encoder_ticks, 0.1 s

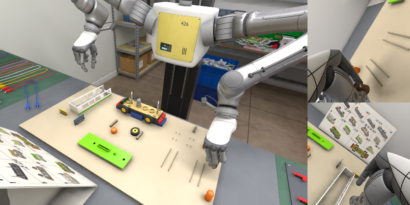R joints 115 89 -110 135 -112 58 -103, 471 -263 185, 0 0 -100, 100 0 0, 14, tips 15 30 134, 16 72 135, 7 47 80, -11 43 71. L joints 101 76 -119 121 -141 52 -106, 570 349 59, 11 32 -94, -98 18 -5, 6, tips 16 -34 134, 17 -64 135, 7 -48 71, -11 -45 62. Torso joints 650. Base. Camera 943 293 505, -73 -35 -59, -47 88 6
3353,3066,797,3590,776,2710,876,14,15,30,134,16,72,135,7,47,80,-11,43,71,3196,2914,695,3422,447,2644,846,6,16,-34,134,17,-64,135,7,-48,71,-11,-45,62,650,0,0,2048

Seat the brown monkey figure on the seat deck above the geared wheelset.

3352,3066,797,3589,776,2709,875,14,15,30,134,16,72,135,7,47,80,-11,43,71,3221,2865,738,3473,501,2764,912,0,17,-46,131,18,-53,132,7,-48,68,-11,-46,61,650,0,0,2048
